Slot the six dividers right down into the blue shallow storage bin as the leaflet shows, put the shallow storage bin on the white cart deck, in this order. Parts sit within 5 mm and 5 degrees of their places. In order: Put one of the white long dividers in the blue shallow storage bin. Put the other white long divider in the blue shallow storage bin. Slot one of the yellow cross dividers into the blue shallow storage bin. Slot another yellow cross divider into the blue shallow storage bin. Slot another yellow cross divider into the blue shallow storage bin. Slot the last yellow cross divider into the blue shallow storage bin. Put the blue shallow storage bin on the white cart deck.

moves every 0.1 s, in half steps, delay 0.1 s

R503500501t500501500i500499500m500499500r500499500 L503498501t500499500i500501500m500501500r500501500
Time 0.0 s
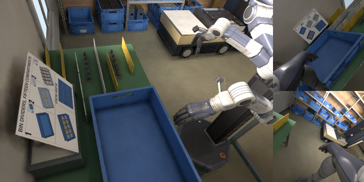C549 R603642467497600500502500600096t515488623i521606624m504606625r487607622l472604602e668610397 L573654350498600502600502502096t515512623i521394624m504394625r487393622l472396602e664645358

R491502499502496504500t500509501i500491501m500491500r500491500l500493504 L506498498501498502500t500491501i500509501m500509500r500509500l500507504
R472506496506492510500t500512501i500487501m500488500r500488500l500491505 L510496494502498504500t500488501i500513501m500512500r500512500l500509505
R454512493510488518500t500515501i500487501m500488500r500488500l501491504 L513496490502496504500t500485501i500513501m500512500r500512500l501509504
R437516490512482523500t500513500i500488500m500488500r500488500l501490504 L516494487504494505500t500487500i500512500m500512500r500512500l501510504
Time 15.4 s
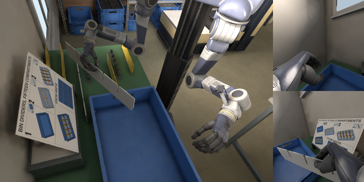C549 R461654415554568450442486420001t515537624i521553626m504552625r487548622l472549609e516655476 L572639316431569479515541590025t515473624i521433625m504433625r488433622l472430609e600656414

B500501548
B500501538
B500500528
B500500516
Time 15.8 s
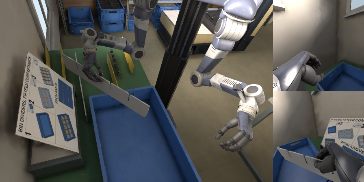C549 R471654399561568458455486412001t515537624i521553626m505552625r487548622l472549609e516655467 L595639318435569469501542591025t515473624i521433625m504433625r488433622l472430609e607656419

hold
L499498503
hold
hold
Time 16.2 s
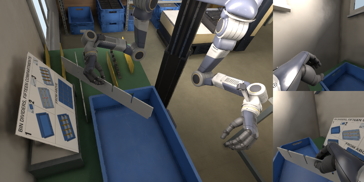C549 R472654396562568460457486411001t515537624i521553626m505552625r487548622l472549609e516655466 L599639319436569467498541591025t515473624i521433625m504433625r488433622l472430609e608656420

hold
R512500482500508500500
R526502459500516500500
R539502438499522498500
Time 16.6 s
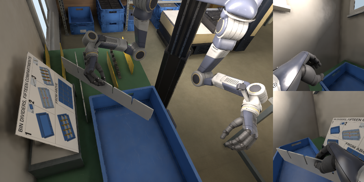C549 R474654393560568457454486412001t515537624i521553626m505552625r487548622l472549609e517655467 L599639319436569467498541591025t515473624i521433625m504433625r488433622l472430609e608656419

R544504425499528498500
R550504418497534499500i499489495m499500500
R552504413497536499500
R554504412498534501500m500497499
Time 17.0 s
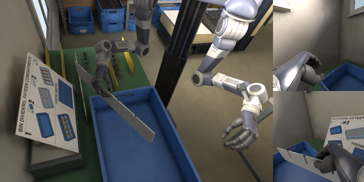C549 R483655375551567445436487425001t515537624i521553626m504552625r487548622l472549609e522655476 L599639319436569467498541591025t515473624i521433625m504433625r488433622l472430609e608656419

R553504410498534501500
R555504410497536499500
R555502410497534499500
R551500416497532499500
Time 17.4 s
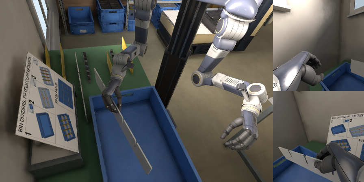C549 R495657355536566434419487443000t515537624i521553625m504551625r487547621l472549609e520656476 L599639319436569467498541591025t515473624i521433625m504433625r488433622l472430609e608656419

R546500424496530500500
R537498443496524502500
R525498461498516501500
R510498483
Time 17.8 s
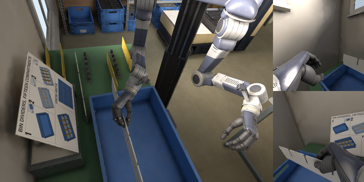C549 R504658339522565427409486460000t515537624i521553625m504551625r487547621l472549609e517655463 L599639318436569467498541591025t515473624i521433625m504433625r488433622l472430609e608656419

hold
hold
hold
hold
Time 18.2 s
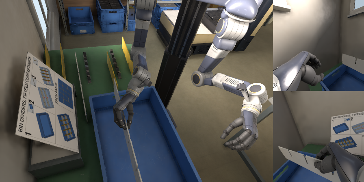C549 R504658338521565427409486462000t515537624i521553625m504551625r487547621l472549609e517655460 L599639319436569467498541591025t515473624i521433625m504433625r488433622l472430609e608656420

R498510501500498500500
R498524501498496501500
R497532503498496501500
R497532503498496501500
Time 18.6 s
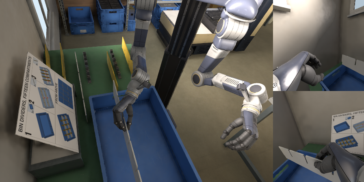C549 R504662337522564427409485460000t515537624i521553625m504551625r487547621l472549609e517655461 L599639318436569467498541591025t515473624i521433625m504433625r488433622l472430609e608656420

R499530503
R499530503
R501532502
R500532504
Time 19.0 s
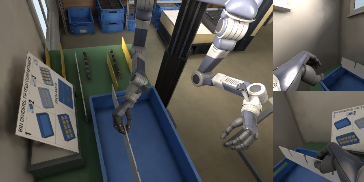C549 R504669337523564427410485459000t515537624i521553625m504551625r487547621l472549609e517655463 L599639319436569467498541591025t515473624i521433625m504433625r488433622l472430609e608656420

R499526507
R498520510
R498520510
R498524505
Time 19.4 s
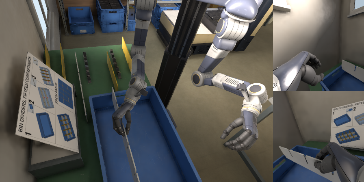C549 R504675338523564427410485459000t515537624i521553625m504551625r487547621l472549609e518655465 L599639319436569467498541591025t515473624i521433625m504433625r488433622l472430609e608656420

R501532502503500501500
R500540500504500500500
R498550501504500500500
R500554500503500501500
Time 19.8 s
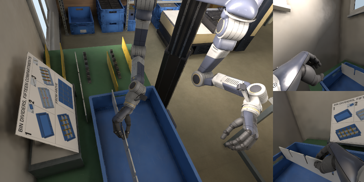C549 R504683338523566428410486458000t515537624i521553625m504551625r487547621l472549609e518655465 L599639318436569467498541591025t515473624i521433625m504433625r488433622l472430609e608656420

R501556502
R501552502
R501540502
R502526504
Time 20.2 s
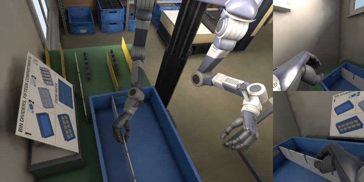C549 R504695337523566429410486458000t515537624i521553625m504551625r487547621l472549609e518655463 L599639319436569467498541591025t515473624i521433625m504433625r488433622l472430609e608656420

R500518504
R499516503
R499508503
hold
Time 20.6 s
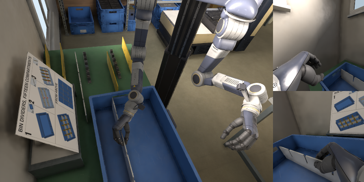C549 R504700337523566429410486458000t515537624i521553625m504551625r487547621l472549609e518655462 L599639319436569467498541591025t515473624i521433625m504433625r488433622l472430609e608656420

hold
R501500502t499510497i500492497r501498499
Rt500503499i500497499m500499499r500499500
Rt500499500i500501500m500501500r500501500l500501500
Rt500498500i499502500m500503500r500502500l500503500
Rt500497500i500503500m500504500r500504500l500504500
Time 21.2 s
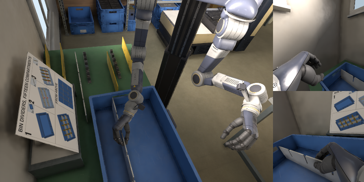C549 R504700337522566429410486458003t516535625i521554626m504552625r487548622l472550609e518655462 L599639319436569467498541591025t515473624i521433625m504433625r488433622l472430609e608656420

Rt500496500i500504500m500505500r500505500l500505500
Rt500498500i500505500m500505501r500505500l500505500
R499498503t500501500m500505501r500507500l500509500
Ri500502500r500508500l501506500
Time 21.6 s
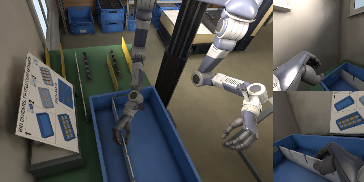C549 R504700337522566429410486458012t515532625i521559625m504558625r487553621l472556609e518655462 L599639319436569467498541591025t515473624i521433625m504433625r488433622l472430609e608656419

Rl500505500
hold
hold
Rl500501500
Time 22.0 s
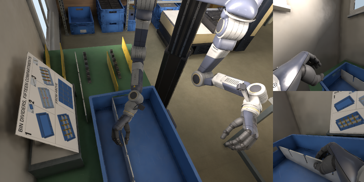C549 R504700337522566429410486458012t516533625i521560625m504560625r487560621l472562609e518655462 L599639319436569467498541591025t515473624i521433625m504433625r488433622l472430609e608656419

hold
Rt499495500i500505500m500505500r500505500l500505500
hold
Rt500496500m500504500r500504500
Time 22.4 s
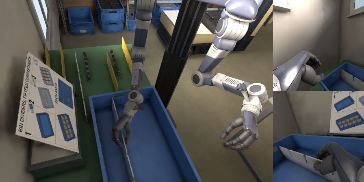C549 R504700337522566429410486458017t515531625i521563625m504563625r487563621l472565609e518655462 L599639319436569467498541591025t515473624i521433625m504433625r488433622l472430609e608656420

hold
hold
hold
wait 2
Rt500507500i500495500m500495500r500495500l500494500
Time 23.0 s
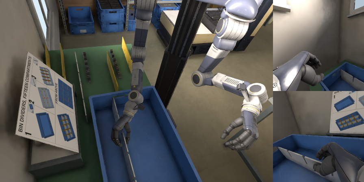C549 R504700337522566429410486458021t515528625i521565625m504565625r487566621l472567609e518655462 L599639319436569467498541591025t515473624i521433625m504433625r488433622l472430609e608656420

hold
Rt500506500i500494500m500495500r500495500l501494500
Rt500506500i500494500m500494500r500495500l501494500
Rt500505500i500494500m500495500r500495500l500494500
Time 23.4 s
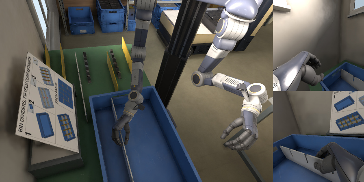C549 R504700337522566429410486458009t515535625i521559626m504560626r487560621l472561609e518655462 L599639319436569467498541591025t515473624i521433625m504433625r488433622l472430609e608656420

Rt500505500i500494500m500494500r500495500l500494500
Rt500501499i500499499m500494499r500495500l500495500
Rt500506498i500496498m500499499r500493500l500496500
Rt501512496i500494498m500500499
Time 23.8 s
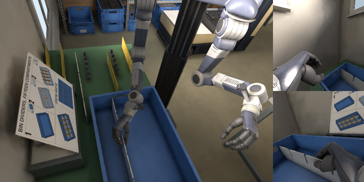C549 R504700337522566429410486458002t515537625i521556626m504553625r487553622l472553610e518655462 L599639319436569467498541591025t515473624i521433625m504433625r488433622l472430609e608656419

Rt501517494i500491497m500499498
hold
Ri499490496m500497499r501498499
Rr501497499
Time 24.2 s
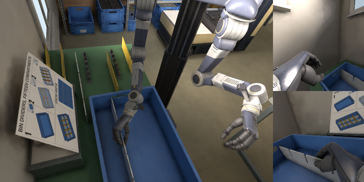C549 R504700337522566429410486458000t516539624i521556626m504553625r488550622l472552609e518655462 L599639319436569467498541591025t515473624i521433625m504433625r488433622l472430609e608656419

hold
Rm500498499
Rt500508497i500495498m500499499r500499499
Rt500501500i501500500m501500500r500501500
Rt500499500i500502500m500502500r500502500l500502500
Rt500498500i500503500m500503500r500503500l500503500
Rt500497500i499504500m500504500r500504500l500505500
Rt500496500m500504501r500508500l501506500
Rr500508500l500507500
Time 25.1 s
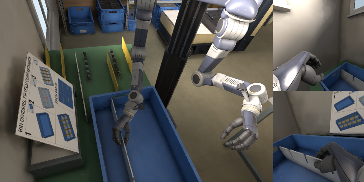C549 R504700337522566429410486458008t515536625i521560626m504557625r487554622l472556609e518655462 L599639319436569467498541591025t515473624i521433625m504433625r488433622l472430609e608656420

Rm500502500l500506500
hold
Ri500499500
Ri500499499
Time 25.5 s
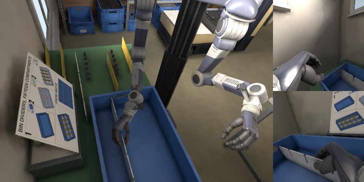C549 R504700337522566429410486458012t515534625i521561626m504560625r487561622l472563609e518655462 L599639319436569467498541591025t515473624i521433625m504433625r488433622l472430609e608656420

hold
hold
hold
hold
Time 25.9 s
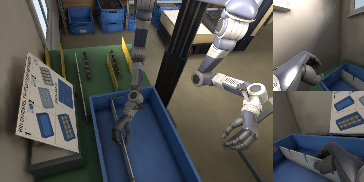C549 R504700337522566429410486458011t516533625i521560625m504560625r487561622l472563609e518655462 L599639319436569467498541591025t515473624i521433625m504433625r488433622l472430609e608656420

hold
Rt499498499i500503500m500503500r500502500l500502500
Rt499495499i500505500m500506500r500505500l500505500
Rt500495500m500505500
hold
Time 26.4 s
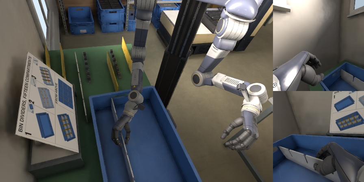C549 R504700337522566429410486458018t515530624i521564625m504564625r487564622l472566609e518655462 L599639319436569467498541591025t515473624i521433625m504433625r488433622l472430609e608656419

hold
hold
R499474503t500499500i500502500m500501500r500501500l500502500
R499448503
R501426502
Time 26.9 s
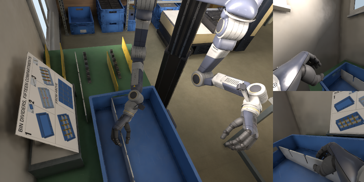C549 R504698337522566429410485458022t515528624i521565625m504566625r487566622l472568609e518655462 L599639318436569467498541591025t515473624i521433625m504433625r488433622l472430609e608656419

R498412505
R488408518
R476416536
R458442561
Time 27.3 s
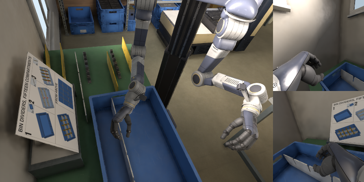C549 R503680339522566429410486459024t515527624i521567625m504566625r487567622l472569609e518655465 L599639319436569467498541591025t515473624i521433625m504433625r488433622l472430609e608656420

R446468577
R439488586
R436498590500502500500
R436504590
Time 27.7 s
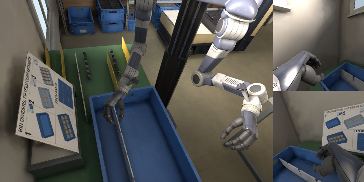C549 R492671354522566429410486458024t515527624i521567625m504566625r487567622l472570609e520655478 L599639319436569467498541591025t515473624i521433625m504433625r488433622l472430609e608656419

R438504589
R438504589
R438504589
R438506589500502500500e503484549
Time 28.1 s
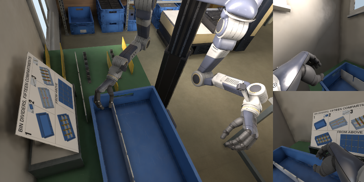C549 R477672374522567429410486459024t515527624i521567625m504566625r487567622l472570609e525653491 L599639319436569467498541591025t515473624i521433625m504433625r488433622l472430609e608656419

R439506588
R439504588
R438504589
R438504589
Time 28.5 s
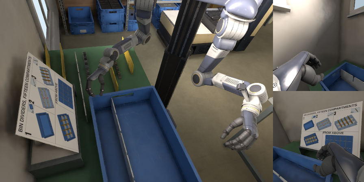C549 R464674393521567429409486460024t515527624i521567625m504566625r487567622l472570609e524649502 L599639319436569467498541591025t515473624i521433625m504433625r488433622l472430609e608656419

R438504589500502500500
R437504587
R438502589
R439502588
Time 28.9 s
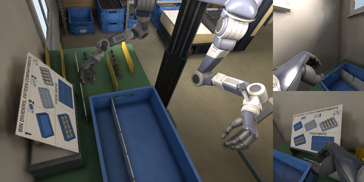C549 R449675413521567429409486461024t515527624i521567625m504566625r487567622l472570609e521645511 L599639319436569467498541591025t515473624i521433625m504433625r488433622l472430609e608656419

R441504588500502500500
R443504582
R449502574
R459502558e477492512
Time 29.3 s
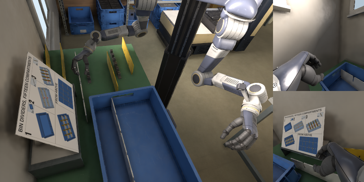C549 R436675432520567429409486461024t515527624i521567625m504566625r487567622l472570609e518644513 L599639319436569467498541591025t515473624i521433625m504433625r488433622l472430609e608656419

R472502542
R488500522
hold
hold
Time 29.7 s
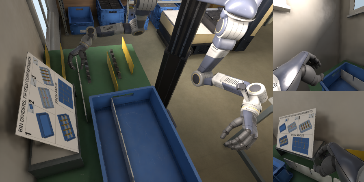C549 R429676441520567429409486461024t515527624i521567625m504566625r487567622l472570609e514642515 L599639319436569467498542591025t515473624i521433625m504433625r488433622l472430609e608656419

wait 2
R503500501
hold
R502500499
hold
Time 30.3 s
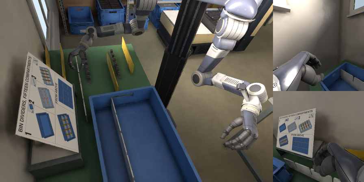C549 R429676441520567429409486461024t515527624i521567625m504566625r487567622l472570609e515642515 L599639319436569467498542591025t515473624i521433625m504433625r488433622l472430609e608656419

hold
hold
R501522502501500502500
R501548502
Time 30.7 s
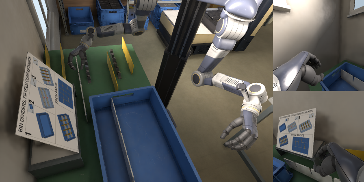C549 R429677440520567429409486461024t515527624i521567625m504566625r487567622l472570609e515642514 L599639319436569467498542591025t515473624i521433625m504433625r488433622l472430609e608656419

R500566500
R500572500502502499500
R500566500
R501554502
